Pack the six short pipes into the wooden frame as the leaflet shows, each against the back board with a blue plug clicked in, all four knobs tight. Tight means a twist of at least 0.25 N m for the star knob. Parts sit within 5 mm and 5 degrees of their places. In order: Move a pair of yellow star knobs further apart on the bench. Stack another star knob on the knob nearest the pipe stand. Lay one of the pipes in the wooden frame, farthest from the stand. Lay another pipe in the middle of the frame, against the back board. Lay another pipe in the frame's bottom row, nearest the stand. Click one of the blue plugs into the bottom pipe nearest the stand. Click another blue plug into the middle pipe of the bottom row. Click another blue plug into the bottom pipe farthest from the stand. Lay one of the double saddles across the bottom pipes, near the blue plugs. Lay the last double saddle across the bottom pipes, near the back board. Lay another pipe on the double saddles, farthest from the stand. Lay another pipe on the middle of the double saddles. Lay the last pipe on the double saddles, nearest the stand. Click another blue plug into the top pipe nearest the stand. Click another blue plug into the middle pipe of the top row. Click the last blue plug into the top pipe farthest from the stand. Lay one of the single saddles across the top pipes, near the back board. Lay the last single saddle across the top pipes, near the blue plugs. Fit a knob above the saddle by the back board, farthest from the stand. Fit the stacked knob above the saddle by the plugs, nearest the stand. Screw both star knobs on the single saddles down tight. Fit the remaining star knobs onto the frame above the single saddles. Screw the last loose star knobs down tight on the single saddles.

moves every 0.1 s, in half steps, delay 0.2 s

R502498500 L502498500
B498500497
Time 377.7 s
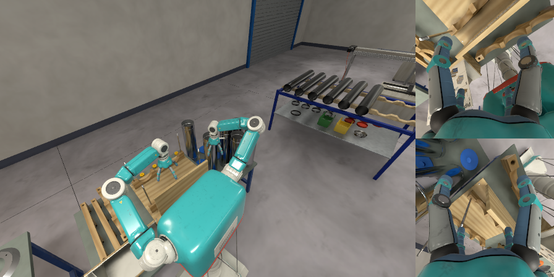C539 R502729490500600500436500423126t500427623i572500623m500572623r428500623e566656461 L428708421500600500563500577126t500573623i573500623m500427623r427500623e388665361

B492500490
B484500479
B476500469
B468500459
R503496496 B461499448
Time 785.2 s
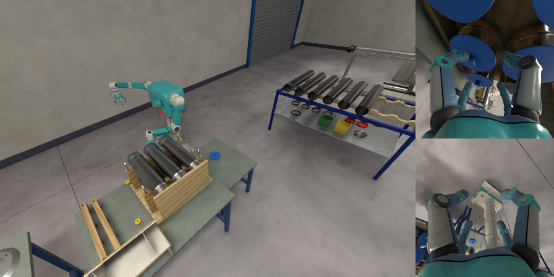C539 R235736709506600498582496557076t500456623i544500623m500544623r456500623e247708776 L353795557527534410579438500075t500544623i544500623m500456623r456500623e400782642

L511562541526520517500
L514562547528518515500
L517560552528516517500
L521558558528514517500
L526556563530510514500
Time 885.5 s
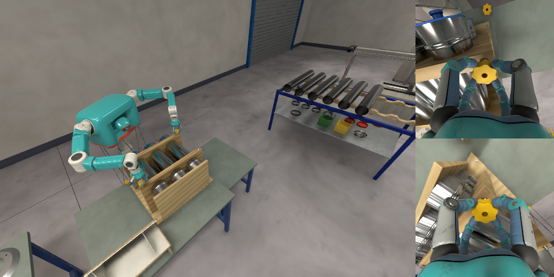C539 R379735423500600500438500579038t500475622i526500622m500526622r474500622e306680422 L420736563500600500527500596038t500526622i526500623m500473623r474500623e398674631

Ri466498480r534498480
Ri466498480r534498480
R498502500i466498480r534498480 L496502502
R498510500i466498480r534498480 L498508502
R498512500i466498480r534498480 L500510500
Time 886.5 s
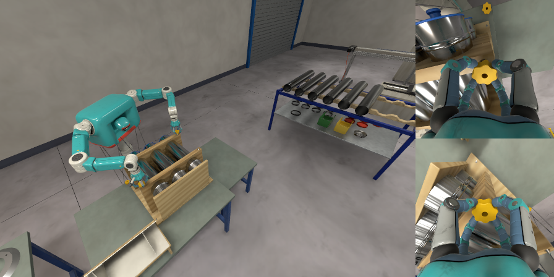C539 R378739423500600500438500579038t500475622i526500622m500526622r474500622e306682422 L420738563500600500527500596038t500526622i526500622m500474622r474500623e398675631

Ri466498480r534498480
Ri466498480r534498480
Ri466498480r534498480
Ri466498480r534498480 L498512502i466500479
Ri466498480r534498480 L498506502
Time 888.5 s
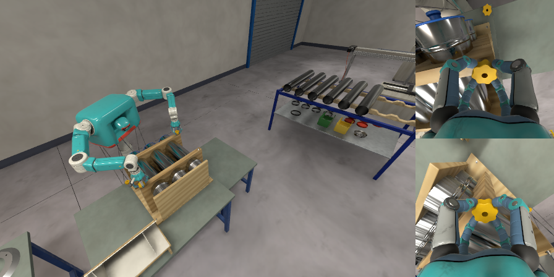C539 R378739423501600500438501579038t500475622i526500622m500526622r474500622e306682422 L419740563499600501527500596038t500526622i526500622m500474622r474500623e398676631

Ri466498480r534498480 L500496502
Ri466498480r534498480 L498496502
Ri466498480r534498480 L498496500
Ri466498480r534498480 L500498498
Ri466498480r534498480 L501502496
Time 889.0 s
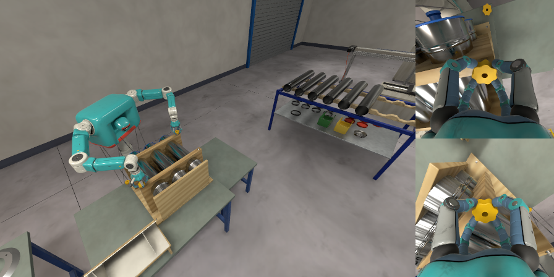C539 R378739423500600500438500579038t500475622i526500622m500526622r474500622e306682422 L419739563500600500527500596039t500526622i526500622m500474622r474500623e398675632

Ri466498480r534498480 L503504496
Ri466498480r534498480 L502504498
Ri466498480r534498480 L502504498
Ri466498480r534498480
Ri466498480r534498480
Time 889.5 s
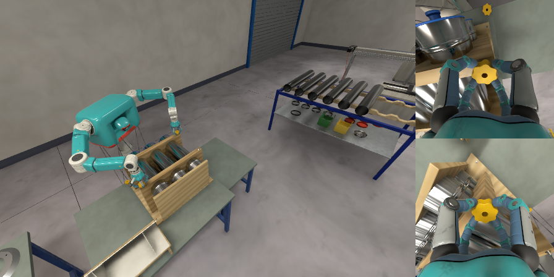C539 R378739423501600500438501579038t500475622i526500622m500526622r474500622e306682422 L419740563500600500527500596038t500526622i526500622m500474622r474500622e398676631

Ri466498480r534498480
Ri466498480r534498480
R500504502i466498480r534498480
R498504500500502500500i466498480r534498480 L498504500500502500500
R498504500500532500500i466498480r534498480 L498504500500536500500
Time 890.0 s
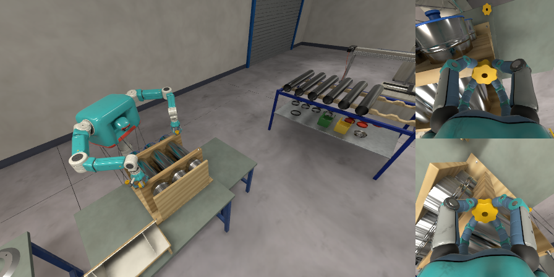C539 R378739423501600500438501579038t500475622i526500622m500526622r474500622e306682422 L419740563500600500527500596038t500526622i526500622m500474622r474500622e398676631

R498504500502570500500i466498480r534498480 L498504500500578502500
R498504500502590500500i466498480r534498480 L498504500500600502500
R498504500500596502500i466498480r534498480 L498504500500606500500
R498504502500596502500i466498480r534498480e504498501 L498504500500606500500
R498504500500596500500i466498480r534498480 L498504500502606502500
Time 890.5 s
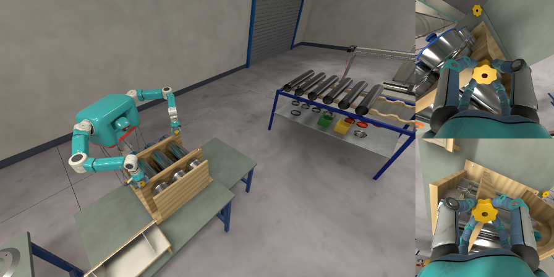C539 R378739423500600500495500600038t500475622i526500622m500526622r474500622e305683422 L419740563500600500582500557038t500526622i526500622m500474622r474500622e398676632

R498504500500596500500i466498480r534498480 L498504500502606502500
R500504500500596500500i466498480r534497480 L498504500500606500500t500477488i466501480r535501479
R500504500500596500500i466497480r534497480 L498504500500606500500
R500504500500596500500i466497480r534497480 L498504500500606500500
R500504500502594500500i466497480r534497480 L498502500502606500500
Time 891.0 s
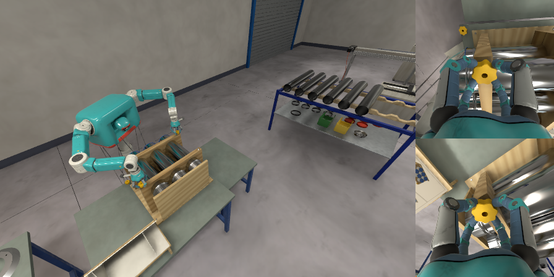C539 R378739423500600500575500566038t500475622i526500622m500526622r474500622e306683422 L419740563500600500593500462038t500526622i526500622m500474622r474500622e398676632

R500504500500596498500i466497480r534497480e496498499 L498502500502606500500
R500504500500596498500i466497480r534497480 L498502500500606500500
R500504500500596500500i466497480r534497480 L498502502500606500500
R500504500500596500500i466497480r534497480 L498502500500606500500
R500504500500596500500i466497480r534497480 L498502500502606500500
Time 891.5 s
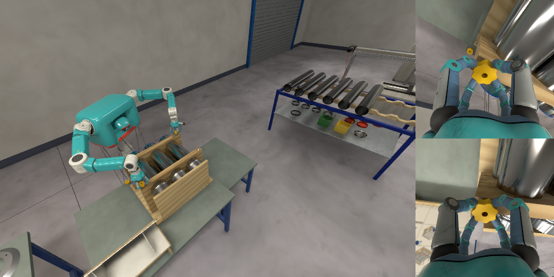C539 R378739423500600500600500491038t500475622i526500622m500526622r474500622e306683422 L419740563500600500529500404038t500526622i526500622m500474622r474500622e398677632

R500504500500596500500i466497480r534497480 L498502500502606500500
R500504500500596498500i466497480r534497480 L500502500500606500500
R500504500500596498500i466497480r534497480e496500499 L500502502500606500500
R500504500500596500500i466497480r534497480 L498502502500606500500
R500502500500596500500i466497480r534497480 L500502500500606500500
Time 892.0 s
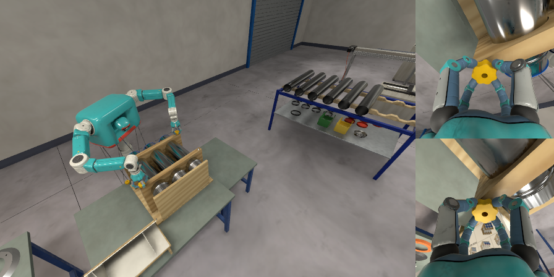C539 R378739423501600500555500416038t500475622i526500622m500526622r474500622e305684422 L419740563500600500435500424038t500526622i526500622m500474622r474500622e398677631

R500502500500596500500i466497480r534497480 L500502500500606500500e500496500
R500504500500596500500i466497480r534497480 L500502500500606500500
R500502500500596500500i466497480r534497480 L500502500500606500500i466501480r535501478
R498502500498596500500i466497480r534497480 L500502500500606500500i466501480r535501478
R498502500498596500500i466497480r534497480 L500502500500606500500i466501480r535501479
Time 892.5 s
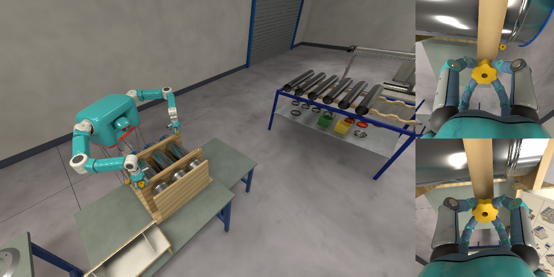C539 R378739423501600501468501405038t500475622i526500622m500526622r474500622e305685422 L419740563500600501401500513038t500526622i526500622m500474622r474500622e398676631

R498502500500596500500i466497480r534497480e500502500 L500502500500606500500i466501480r535501479
R498502500500592500500i466497480r534497480 L498502500500602500500i466501480r535501479
R498502500500562500500i466497480r534497480 L498502500500570500500i466501480r535501478
R498502500500526500500i466497480r534497480 L500502500500528502500i466501480r535501478
Ri466497479r534497480 Li466501480r535501478
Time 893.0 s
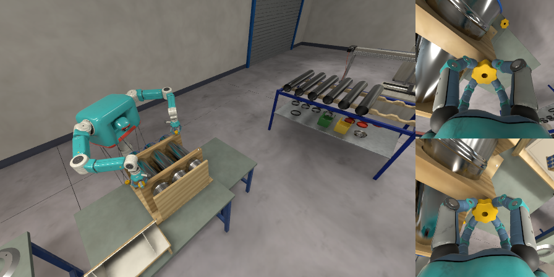C539 R378739423501600500407501462038t500475622i526500622m500526622r474500622e305686422 L419740563501600500453500588038t500526622i526500622m500474622r474500622e398676632

Ri466497479r534497480 Li466501480r535501479
Rt500520491i470498484m500468482r530498484 Lt500480490i470501484m500530483r531501483
Rt500509497i486499495m500485494r514499495 L498500500t500491497i486501495m500514495r514501495
R498500500t500499500i500500501m500500501r500500501 Lt500501500i500500501m500500501r500500501
R498498500t500498500i502500500m500502500r498500500 Lt500502500i502500500m500499500r499500500
R498498500500498502500t500497500i502500500m500502500r498500500 L498498500500498500500t500503500i503500500m500498500r498500500
R498498500500462502500t500497499i503500499m500503499r497500499 L498498500500464500500t500503499i503500499m500497499r497500499
R498498500500418500500t500495500i506500500m500505500r494500500 L498498500500420500500t500505500i505500500m500494500r494500500
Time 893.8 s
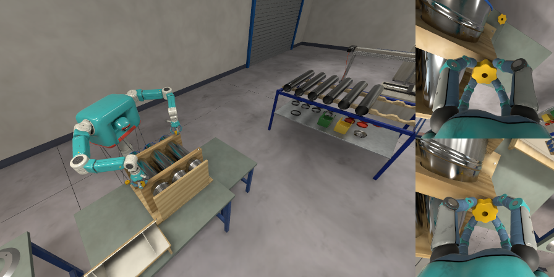C539 R378739423501600500406501467043t500472623i528500623m500529623r472500623e305686422 L419740563500600501458499591043t500529622i528500623m500472623r472500623e398676631

R498496500500396500500 L498498502500396500500t500505501r494500500
R498496500500392500500t500496501m500504501e498488498 L498498502500392500500t500503501i504500501r496500500
R498498500500392500500 L498496502500390500500
R498496500500392500500 L498496500500390500500e500494500
R498496500500390500500 L498496500500392498500
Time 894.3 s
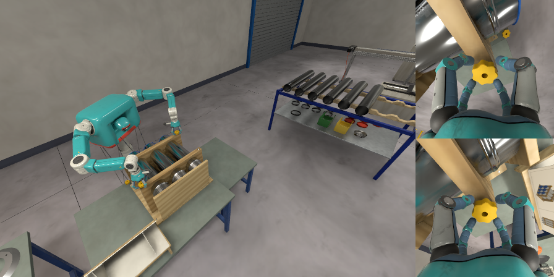C539 R378739423500600500460500409054t500466623i534500623m500534623r466500623e305685422 L419741563499600501405499532054t500534623i534500623m500466623r466500623e398677632

R498496500500390500500 L498498500500392498500
R498498500500392500500 L498498500500390500500
R498498500500392500500 L498498500498390500500
R498498500500390500500 L498498500500392500500t500501500
R498496502500390500500 L498496502500392500500
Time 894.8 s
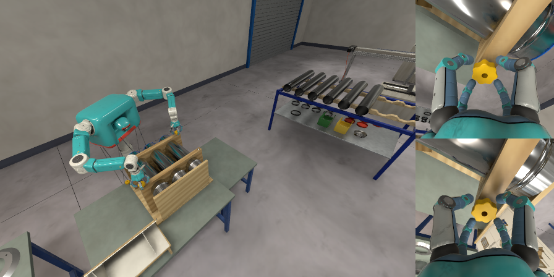C539 R379739423500600500567500426055t500466623i534500623m500534623r466500623e305684422 L419740563500600500432500426055t500534623i534500623m500466623r465500623e398676632

R498496502500392500500e502492500 L498496500500390500500
R498496500500392500500 L498498500500390500500
R498498500500390500500 L498498500500392500500
R498498500500390500500 L498498500500392500500
R498498500500392500500 L498496502500390500500
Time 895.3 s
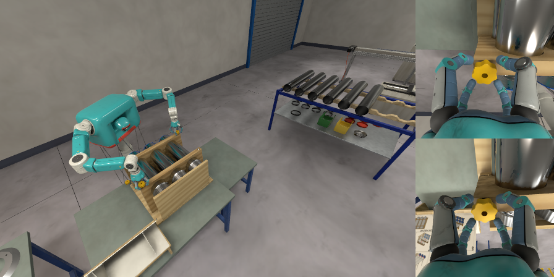C539 R378739423501600500598499520055t500466623i534500623m500534623r466500623e305683422 L419740563499600500529500404056t500535623i534500623m500466623r465500623e398676632

R498498502500392500500 L498496502500390500500
R498496502498390500500e502492500 L498498500502392500500e500494498
R498496500498390500500 L498498500502392500500
R498496500500392500500 L498496500500390500500
R498498502500392500500 L498496500500390500500
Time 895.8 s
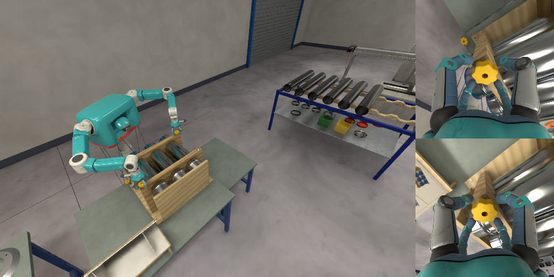C539 R379739423500600500541500591055t500466623i534500623m500534623r466500623e305682422 L419740563500600500594501467056t500535623i534500623m500466623r465500623e398676631

R498498502500390500500 L498498500500392500500
R498498500500390500500 L498498500500392500500
R498496500500392500500e502494500 L498498500500390500500
R498496500500392500500 L498496502500390500500
R498496500500390500500 L498496502500392500500
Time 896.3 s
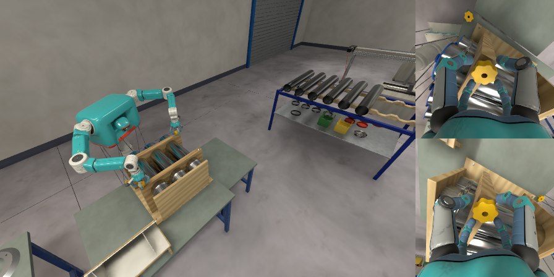C539 R379740423500600500434500575055t500466623i534500623m500534623r466500623e305682422 L419740563500600500569500573056t500535623i534500623m500466623r465500623e398676632

R496498500500394500500 L498498500500394500500
R496498500500428500500 L496498500500428500500
R498498500500472500500 L498498500500472500500
hold
hold
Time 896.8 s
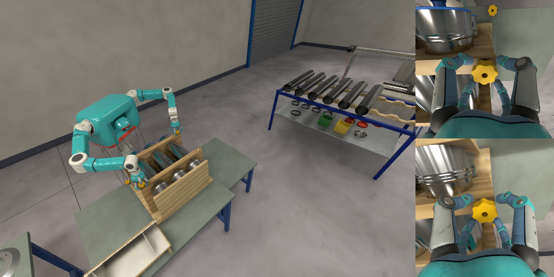C539 R378740423500600500401500512055t500466623i534500623m500534623r466500623e305682422 L419740563500600500502500600056t500535623i534500623m500466623r465500623e398676632

Rt500502500i498500501m500497500r502500501 Lt500498500i497500500m500502500r502500500
Rt500511500i490500501m500489500r510500501 Lt500489500i489500500m500510500r510500500
Rt500512500i489500500m500488500r511500500 Lt500488500i488500500m500511500r511500500
Rt500503500i496500499m500496499r504500499 Lt500492500i495500500m500508500r508500500
Rt500509496i486500494m500485494r514500494 L498496500t500493497i487500495m500510496r510500496
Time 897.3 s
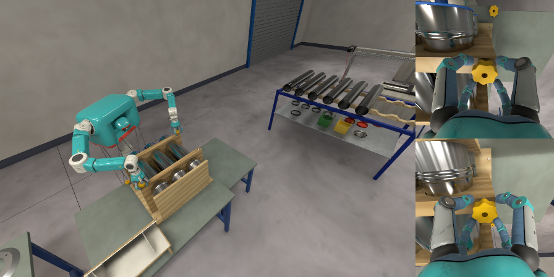C539 R378740423500600500401500511042t500473623i528500624m500528624r472500624e305682422 L419740563500600500502500600043t500528623i529500624m500472623r472500623e398676632

Rt500519490i473500486m500471485r528500486 Lt500484492i475500487m500523489r522500489
Rt500526486i464500479m500463477r536500478 Lt500482491i472500485m500526487r525500487
Ri466500480 Lt500480490i470500484m500528486r527500486
R498494500500502500500 L498494500500502500500t500478489i467500481m500530483r530500484
R498494502500536500500 L498494500500538500500t500476487i464500478m500533480r532500481
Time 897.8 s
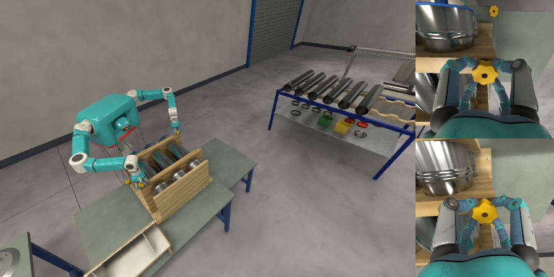C539 R378740423500600500401500511038t500475622i525500622m500526623r474500622e305682422 L419741563500600500502500600040t500527623i527500623m500473622r474500622e398676632

R498494502498582498500e502496500 L498494500500582500500
R498494500498604498500 L498494500500604498500
R498494500500608500500 L498494500500608498500
R498494502500610500500 L498494500500608500500
R498494502500610498500e498496498 L498494500500610500500
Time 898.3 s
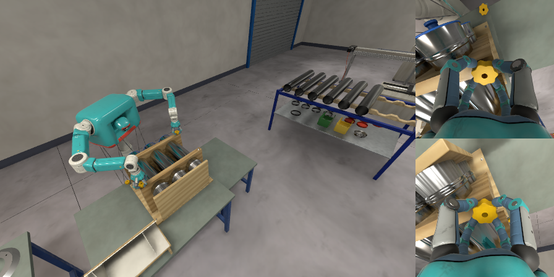C539 R378740423500600500432500574038t500475622i525500622m500526623r474500622e305682422 L419741563500600500567500574039t500526622i527500623m500474622r474500622e398676631

R498494502500610498500 L498494502500610500500e500496500
R498494502500610500500 L498494502500610500500
R500494502500610500500 L498494500500610498500
R500494502500608500500 L498494502498608498500
R500492500500608500500 L498494502498608500500
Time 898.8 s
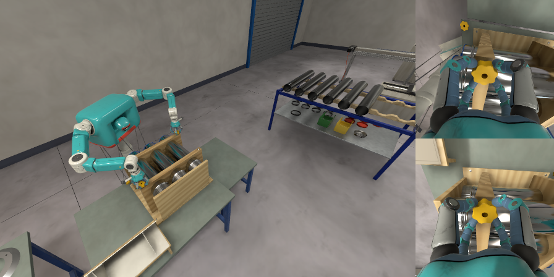C539 R378740423500600500520500598038t500475622i525500622m500526623r474500622e305682422 L419741563500600501599501489039t500526622i527500623m500474622r474500622e398676631

R500492500500610498500 L498494500500610500500
R500492500498610498500 L498494500500610500500
R500492500498610500500 L498494500500610500500
R500492500500610500500e500494500 L498494500500610500500
R500492500500610498500 L498492500498610500500
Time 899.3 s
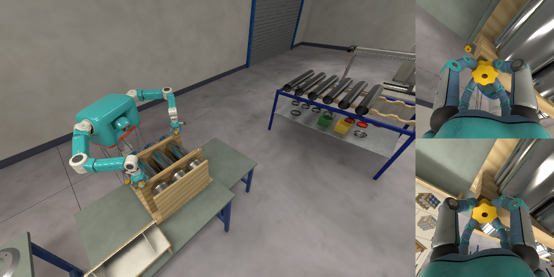C539 R378740423500600500597500522038t500475622i526500622m500526622r474500622e305684422 L419741563499600501531501405039t500526622i526500623m500474622r474500622e398677631

R500492500500610498500 L498492502498610500500e500492502
R500492500500610498500 L498492500500610500500
R500492500500610500500 L498492500500608500500
R500492500500610500500 L498492500498608500500
R498492500498610498500 L498492500498610500500
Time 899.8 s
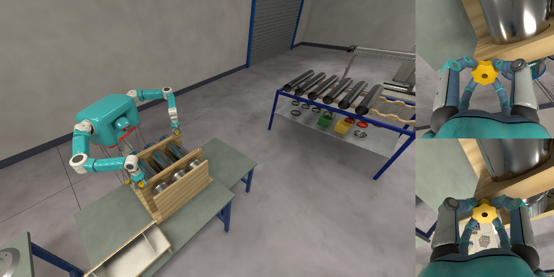C539 R378740423500600501568500427038t500475622i525500622m500526622r474500622e305684422 L419741563500600501434500425039t500526622i526500623m500474622r474500622e398676631

R498492500498608498500 L498492500500610500500
R498492500500608500500e500494500 L498492500500610500500
R498492500500610500500 L498492500500610500500
R498492500500610498500 L498492500500608500500
R498492500500610498500 L498492500500608500500
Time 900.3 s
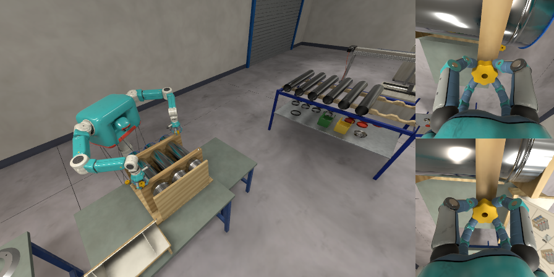C539 R378740423500600500471500404038t500475622i525500622m500526622r474500622e305685422 L419741563500600500402500520039t500526622i526500623m500474622r474500622e398677632

R498492500500610500500 L498492500500610500500
R498492500500606500500 L498492500500606500500
R498492500500572500500 L498492500500572500500
R498492500500528500500 L498492500500528500500m501533480
L498492500500506500500m501533480
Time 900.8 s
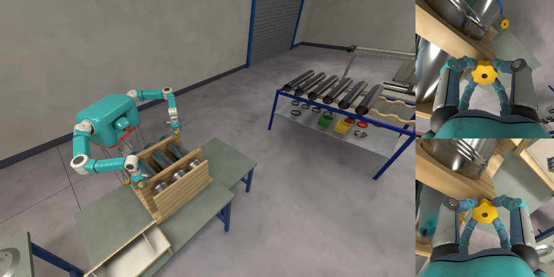C539 R378740423500600501406500465038t500475622i525500622m500526622r474500622e305687422 L419741563500600500457500590039t500526622i527500623m500474622r474500622e398677632

Lm501533480
Rt500521489i471500484m500468482r530500484 Lt500480490i469501483m501529484r528501485
Rt500509496i487500495m500485494r514500495 Lt500491497i486500495m501513495r513500495
Rt500499500i501500500m500501500r499500500 Lt500501500i501500500m500499500r499500500
Rt500498500i502500500m500502500r499500500 L498494500t500502500i502500500m500498500r498500500
Rt500497500i503500500m500502500r498500500 Lt500502500i502500500m500497500r497500500
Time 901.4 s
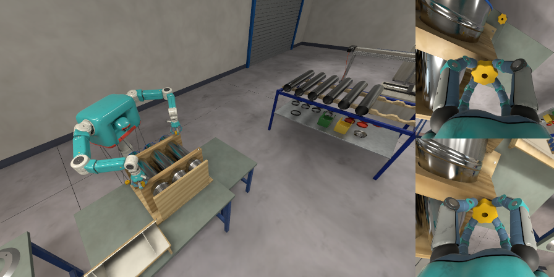C539 R378740423500600500405500468039t500474622i526500622m500527623r473500623e305687422 L419741563500600500459500591040t500527622i527500623m500473622r473500622e398677632

Rt500497500i503500500m500503500r497500500 Lt500503500i503500500m500497500r497500500
Rt500494500i506500500m500506500r495500500 Lt500504500i505500500m500495500r495500500
Rm500505500r495500500 Lt500505500
Rt500496501 Lt500503500m500496501r496500501
hold
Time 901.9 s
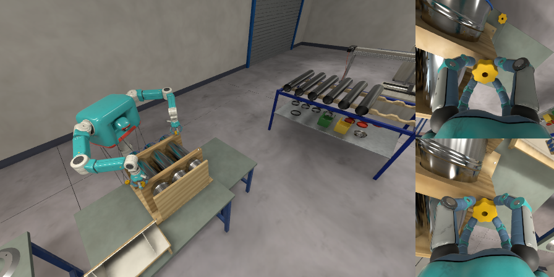C539 R379739423500600500405500468051t500468622i531500623m500532623r468500623e305686422 L419740563500600500459500591051t500533623i532500623m500468622r468500622e398677631

Ri501500501
hold
R498500502498498500500 L498498502500498500500
R498500502498462500500 L498498502500462500500
R498498500500418500500e498490498 L498498502500418500500
R498496500502398500500 L498498500500396500500
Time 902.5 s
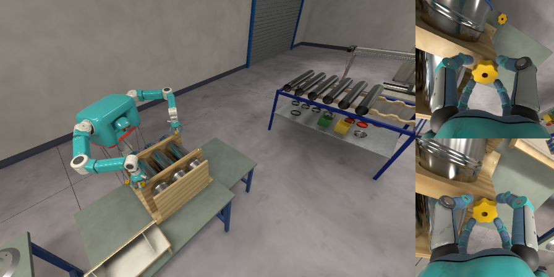C539 R379740423500600500410500457056t500465623i534500623m500535623r466500623e306687422 L419741563499600500449499586056t500535623i535500623m500465623r465500623e398677632

R498496500500392500500 L498496500500392500500e500494500
R498496500500390500500 L498496500500392500500
R498496500500390500500 L498496500500390498500
R498496500500392500500 L496498500500390500500
R498496500500392500500 L498498500500390500500
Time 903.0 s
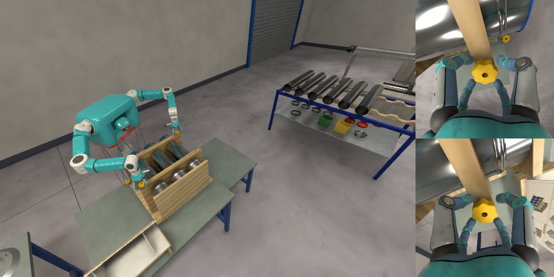C539 R378740423500600500479500402056t500465623i534500623m500535623r466500623e305685422 L419741563500600500401500512056t500535623i535500623m500465623r465500623e398676631

R498496500500390500500 L498498502500390500500
R498498500500390500500 L498496502500392500500
R498498502500392500500e504490500 L498496502500392500500
R498496502500392502500 L498496500500390500500
R498496500500390500500 L498498500500390500500
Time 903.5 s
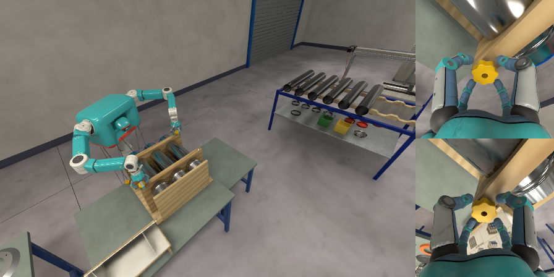C539 R379740423501600500574500433056t500465623i534500623m500535623r465500623e305684422 L419741563500600500440500420056t500535623i535500623m500465623r465500623e398677632

R498498500500390500500 L498498500500392500500
R498496500500392500500 L498496500500392500500
R498496502500390500500 L498496500500390500500e500494500
R498498502500390500500 L498496500500390500500
R498498500500392500500 L498496500502390500500
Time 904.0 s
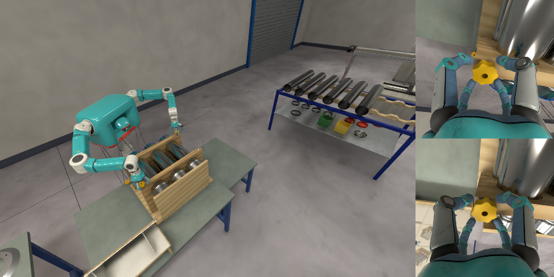C539 R379740423500600500592500540056t500465623i534500623m500535623r465500623e305683422 L419741563499600500548500412056t500535623i535500623m500465623r465500623e398676632

R498498500500392500500 L498498500502392500500
R498496500500390500500e502494500 L498498500500392500500
R498496500500390500500 L498498502500390500500
R496496500498392500500 L498496502500390500500
R496498500500392500500 L498496500500392500500
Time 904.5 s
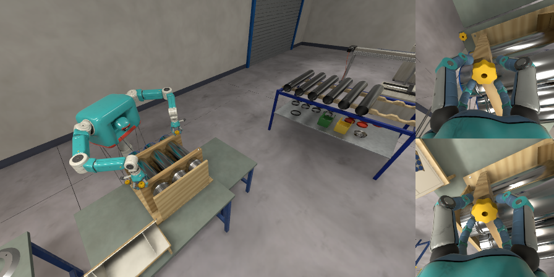C539 R379740423500600500522499598056t500465623i534500623m500535623r465500623e306683422 L419741563499600500599501487056t500535623i535500623m500465623r465500623e398676631

R498498500500390500500 L498498500500392500500
R498496502500390500500 L498498500500390500500
R498496502500390500500e502494500 L498496500500390500500
R498496500500392500500 L498496500502390500500
R498496500500394500500 L498496500502394500500e500490500
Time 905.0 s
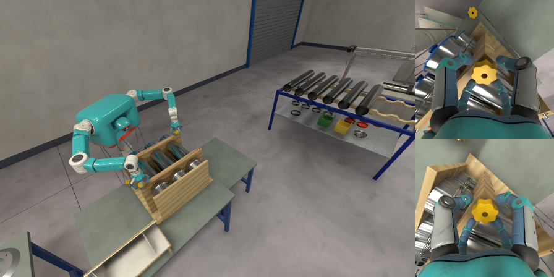C539 R378740423500600500420500560056t500465623i534500623m500535623r465500623e306682422 L419741563500600500552500585056t500535623i535500623m500465623r465500623e398677632

R498498500500428500500 L498496500500428500500
R498498500500472500500 L498496502500472500500
hold
hold
hold
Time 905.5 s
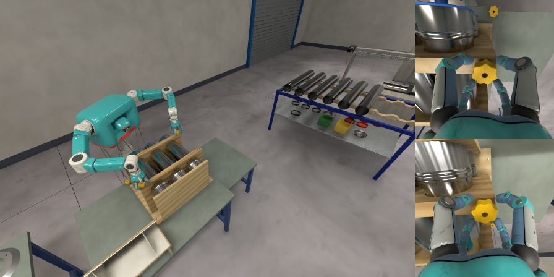C539 R379740423500600500401500511056t500465623i534500623m500535623r465500623e306682422 L419741563500600501501499600056t500535623i535500623m500465623r465500623e398676631

hold
Rt500507500i493500500m500493500r507500500 Lt500494501i493500500m500507500r507500500
Rt500513500i487500500m500488500r512500500 Lt500489501i488500500m500513500r513500500
Rm500488500r512500500 Lt500488500i488500500
Rt500506498i490500497m500491498r509500498 Lt500494498i491500497m500509497r509500497
Rt500514493i479500489m500479490r521500490 L498498500t500486493i478500490m500522490r521500490
Rt500523487i467500480m500467481r532500481 Lt500477487i466500480m500534480r533500480
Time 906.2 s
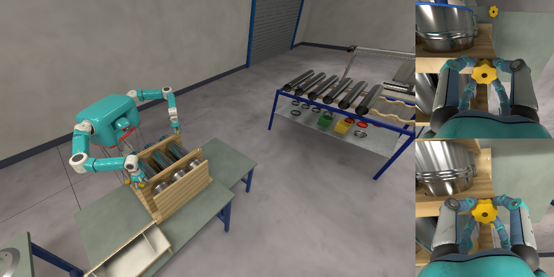C539 R379740423500600500401500511041t500474624i527500624m500528624r473500624e306682422 L419740563500600501502499600042t500527624i528500624m500472624r473500624e398676631

Rt500525486i465500478m500465478r535500478 Lt500475486i464500477m500536477r535500478
Ri465500478m500465478
R498494502500516500500e498490500 L498496500500518500500i465500478m500535478
R498494502500560500500 L498496500500560500500
R498494500500596498500 L498496500498594500500
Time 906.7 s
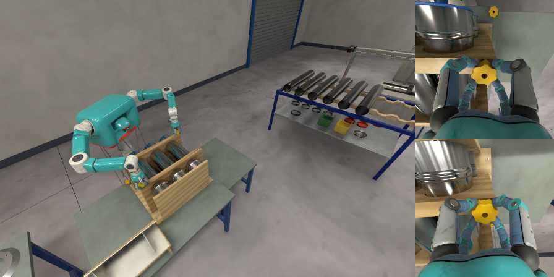C539 R378740423500600500401500516038t500475623i525500623m500526623r474500623e306682422 L419741563499600501507499600039t500526622i527500623m500474623r474500623e398676631

R498494502500608498500 L498494500498608500500
R498494502500608500500 L498494500500610498500
R498494502500608500500 L498494500500610498500
R498494502500610500500 L498494502500610500500
R498494502500610500500e500496500 L498494502500608500500
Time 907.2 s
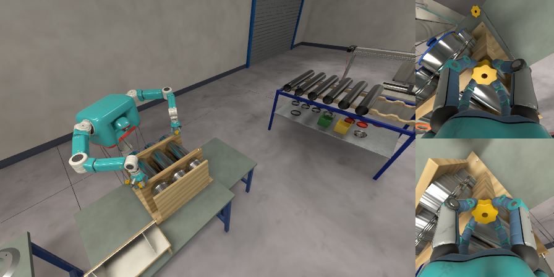C539 R378740423500600500458500591038t500475622i525500623m500526623r474500623e305683422 L419741563500600500587500550038t500526622i527500623m500474623r474500622e398676631

R498494502498610500500 L498494502500608500500
R500494502498610500500 L498494502500610500500
R500494502500610498500 L498494502500610500500
R500494502500608498500 L498494502498610500500
R500494500500608498500e502498500 L498494502498610500500
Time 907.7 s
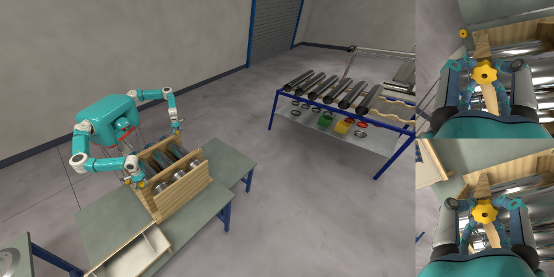C539 R378740423500600500558500581038t500475623i525500623m500526623r474500622e305683422 L419741563500600501587501450038t500526622i527500623m500474623r474500622e398676631

R500494500500610500500 L498494502500610500500
R500494500500610500500 L498494502500608498500
R500494500498610498500 L500494502500608500500
R500492500498610498500 L500494502500610500500
R500492500500610500500e498496500 L500494500500610500500
